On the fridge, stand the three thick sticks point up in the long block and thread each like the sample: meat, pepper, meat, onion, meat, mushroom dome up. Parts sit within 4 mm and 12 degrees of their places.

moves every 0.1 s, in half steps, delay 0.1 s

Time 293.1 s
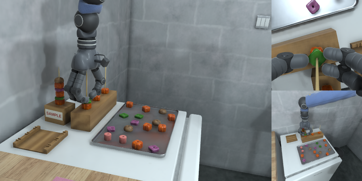C518 R462582469500600500444501417023t500475659i515520660m485520661e540454532

R502438498t500497500e508468497
R502418498e513456495
R500404498t500501500e515452494
R502406498500496498500e515454494
R510430503500478498500e515460496
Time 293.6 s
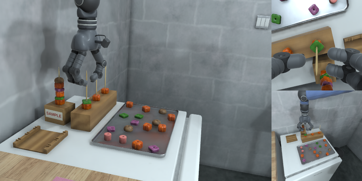C518 R462561469500600500444500417034t500471659i515527661m485527661e545440532

R517458506500458498500
R525480509500444500500
R529492509500438500500
R529498511500436498500e513480508
R527502509500436498500e512480503
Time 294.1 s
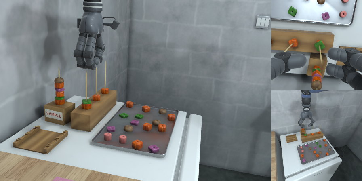C518 R468553472500600500488500401033t500471659i515527661m485527661e550432535

R527502507500436500500e511484505
R527504509500436500500e511492511
R525506509500436500500e506514523
R525506509500436500500e505518525
R527510511500436498500e508504515
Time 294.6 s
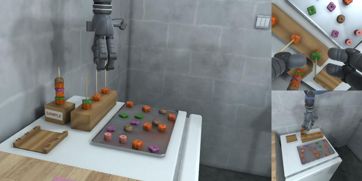C518 R474555474500600500548500413033t500471659i515527661m485527661e554431540

R529510509500436498500e508510521
R537512512500440500500e510526535
R544520517500446500500
R560536525500468500500
R573548530
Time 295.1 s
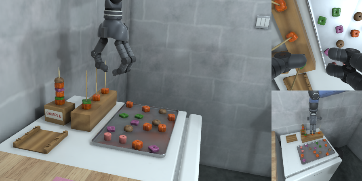C518 R483560478500600500586500449033t500471659i515527661m485527661e557433546

R577558531e523556565
R571564528e519570564
R563574527
R556578522
R541576513
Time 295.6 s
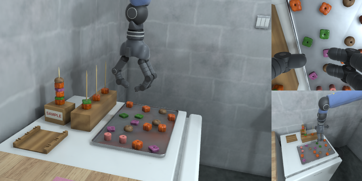C518 R502577487500600500588500452033t500471659i515527661m485527661e564446562

R525570507
R514556502e492534503
R506538501
R502516498
hold
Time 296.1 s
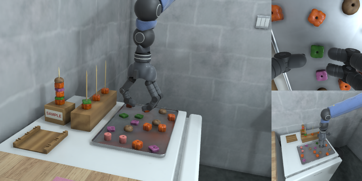C518 R508595490500600500588500452033t500471659i515527661m485527661e563456565

hold
hold
hold
R500514496500502500500
R501532494500504500500e491544505
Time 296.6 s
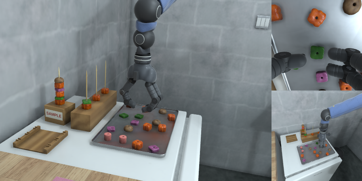C518 R508596490500600500588500452033t500471659i515527661m485527661e563456565

R500536496500504500500e495558511
R502528498e499546512
R502514498
hold
hold
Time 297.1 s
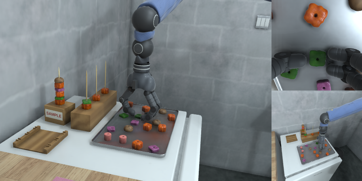C518 R508604489501600500587500450033t500471659i515527661m485527661e561466567

hold
hold
hold
R502498500
hold
hold
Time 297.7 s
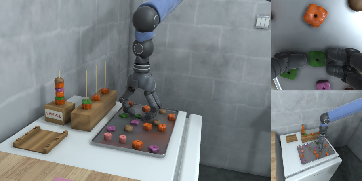C518 R508604490500600500587500450033t500471659i515527661m485527661e561466567

hold
Rt500506500i500494500m500494500
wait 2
Rt500503500i500494500m500494500
Ri500494500m500494500
Rt500498499i500499499m500499499
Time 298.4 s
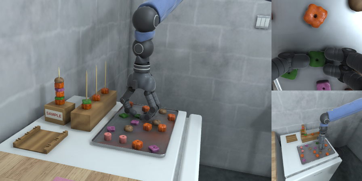C518 R508604490500600500587500450022t500477659i515521661m485521661e561466567

Rt500500498i500499498m500499498
Rt500502498i500499498m500499498
R500490498
R500476498t500503499i500497499m500497499
R500458498t500504499i500496499m500496499
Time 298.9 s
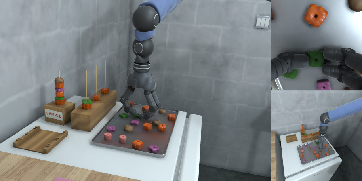C518 R508603490500600500587500450021t500476658i515520660m485520660e561466567

R498440498
R490426497500506500500t500505498i500495498m500495498
R480414498500514500500e509454493
R466410498502524500500t500506497
R456410497502532498500
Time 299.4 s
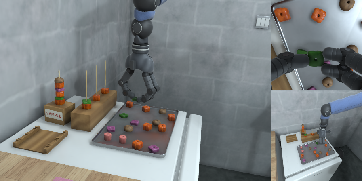C518 R504584490500600500583500444020t500476659i515519660m485519660e565456568

R450416496500538498500
R444422498500540500500
R438428499502542500500e485468470
R432430496502542500500e479444449
R426438496502540500500e476452447
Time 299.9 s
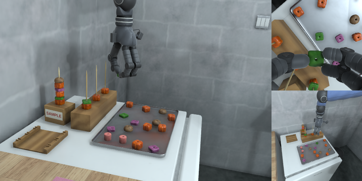C518 R488563490501600500556499417020t500476659i515519660m485519660e563446562

R420446497502538500500e469476450
R420462499502532502500e465496454
R426478500502524502500e465506456
R440492499500516502500e468512462
R458502497
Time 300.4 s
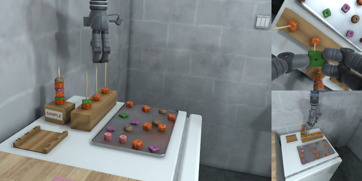C518 R467552490501600500529500404020t500476659i515519660m485519660e555439548

R476504497
hold
hold
hold
hold
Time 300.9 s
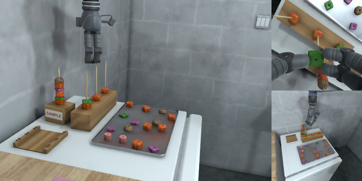C518 R462553490500600500527500404020t500476659i515519660m485519660e552440544

R502498496
R508498497
R512498499
R512498499
R512498499
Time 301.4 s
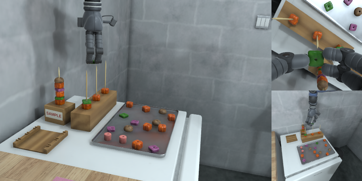C518 R463553490500600500527500404020t500476659i515519660m485519660e553440545

R512498499
R512498497
R512498497
R510500497
R508502499
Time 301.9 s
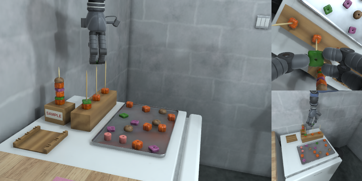C518 R466554490500600500527500404020t500476659i515519660m485519660e554441548

R504504498
R502506498
R502508498
R502506498
R502504498
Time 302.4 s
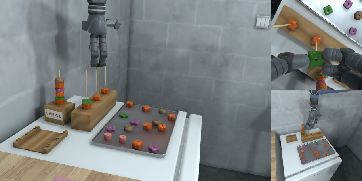C518 R466556491500600500527500404020t500476659i515519660m485519660e554442548

hold
hold
R502496496
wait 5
R504506496
R504524496
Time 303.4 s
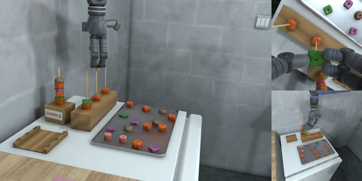C518 R467557490500600500527500404020t500476659i515519660m485519660e554442548

R504546498
R504562500
R504568500
R506570499500500500500
R504560498
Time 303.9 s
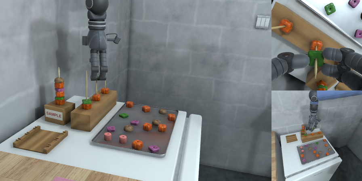C518 R467571491501600500527500404020t500476659i515519660m485519660e552451549

R504544496
R502524496
R502508498
hold
hold
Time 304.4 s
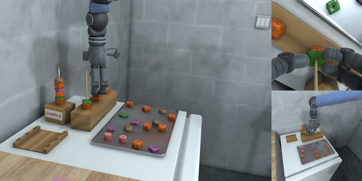C518 R467582491501600500527500404020t500476659i515519660m485519660e550457550

Rt500503499i500498499m500498499
R502494498t500500499i500499500m500499500
Rt500498500i500502500m500502500
R502492498t500497500i500503500m500503500
R502480498t500496500i500506500m500506500
R502462496t500496500i500507500m500507500
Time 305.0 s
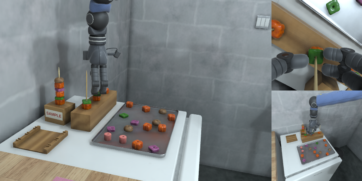C518 R467581491500600500527500404023t500475659i515520660m485520660e550457550

R502438496e507466495
R500420496
R500406496
R502404498500496498500
R504426498500474498500
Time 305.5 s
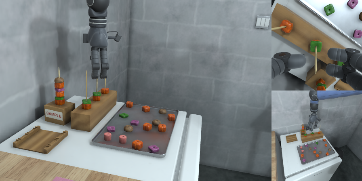C518 R467561490500600500528500404034t500471659i515527660m485527660e554445550

R506456497500450500500e507464489
R512476497502440500500
R516482498502438500500
R520488498500436498500
R521492496500436498500
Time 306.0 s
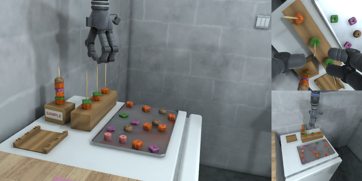C518 R470552491500600500566500425034t500471659i515527660m485527660e557437549

R519496496500436500500e506484499
R519498496500436500500e508484499
R521500496500436500500e506488499
R518504498500438498500e504490498
R516502498500438498500e504490498
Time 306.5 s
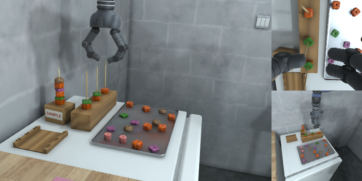C518 R475552490500600500597500478034t500471659i515527660m485527660e560432549

R517504496498436500500e504492500
R519506496498436500500e506498505
R520508498500436500500e500518514
R518510498500438500500e500522516
R519514496500440500500
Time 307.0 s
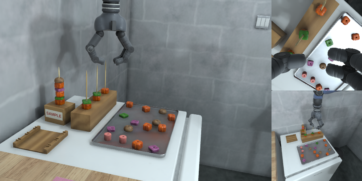C518 R479554490500600500592500538034t500471659i515527660m485527660e562430550

R529528495500448500500e501518512
R539542494500460500500e499546530
R545566497500478500500e494562534
R541582496e491558523
R533594496e486558515
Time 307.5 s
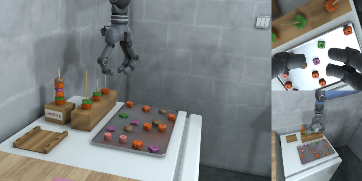C518 R487565489500600500568500573034t500471659i515527660m485527660e562438556

R525594495500500500500e483558510
R517584496e481556506
R510574497e483552504
R506556499e489554509
R504538498e496558518
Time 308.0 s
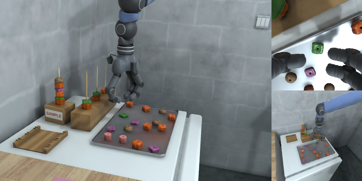C518 R493590489501600501568499573034t500471659i515527660m485527660e557452558

R502516498e499538512
Re499518506
hold
R502498498
hold
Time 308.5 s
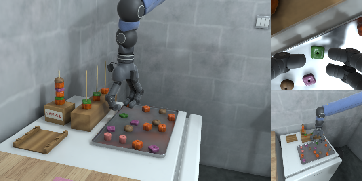C518 R493596489500600500568499573034t500471659i515527660m485527660e557460560

hold
hold
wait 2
R504514498500502500500
R504530498500506500500
R504534498
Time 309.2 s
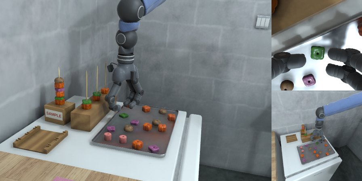C518 R493597489500600500569500573034t500471659i515527660m485527660e557461560

R502528498
R502514498
hold
hold
hold
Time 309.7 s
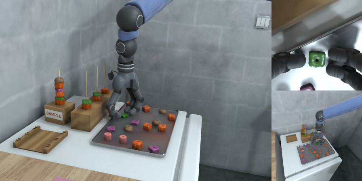C518 R493604489501600500570499571034t500471659i515527660m485527660e555465560

hold
Rt500507500i500495500m500495500
hold
Ri500495500m500495500
Rt500503500i500495500m500495500
Ri500495500m500495500
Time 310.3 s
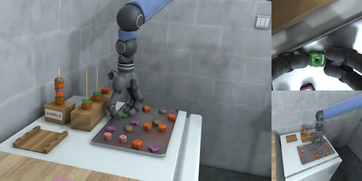C518 R493604489500600500570499571022t500477659i515522660m485521660e555465560

Rt500497500i500499500m500499500
Rt500499499i500499499m500499499
Rt500502498i500499499m500499499
Rt500505498i500496498m500496498
hold
R502490498t500505498
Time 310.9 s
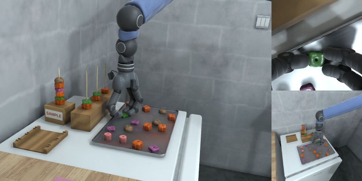C518 R493604489500600500570499571021t500477658i515520660m485520660e555465560

R502478498
R502460498i500496498m500496498e506480501
R500444498e510468501
R496426502500498500500e515462506
R493414507500496500500e517460506
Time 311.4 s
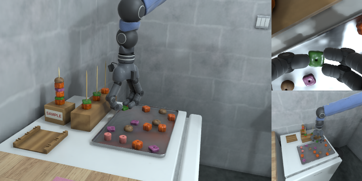C518 R493594489500600500570500571020t500477658i515520660m485520660e557460560

R489408513500492500500e520452504
R484406518500490498500
R479408524500490498500
R475412527502488498500
R472418533502488500500
